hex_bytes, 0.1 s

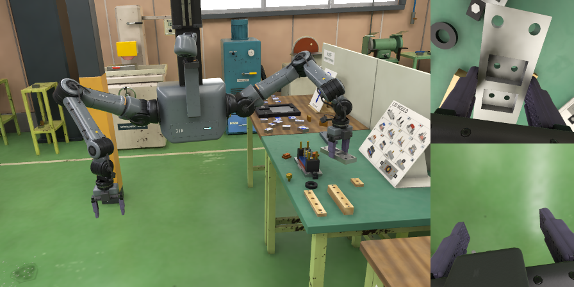R -473 791 1300, 0 100 0, -99 0 -14, 94. L 497 619 1424, 1 100 -1, 92 0 39, 58. Base. Camera 1574, -2 36 93, 100 4 0

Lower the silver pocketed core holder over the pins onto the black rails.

8008008008008008000009157CD7DF80E80C8937D9800800800
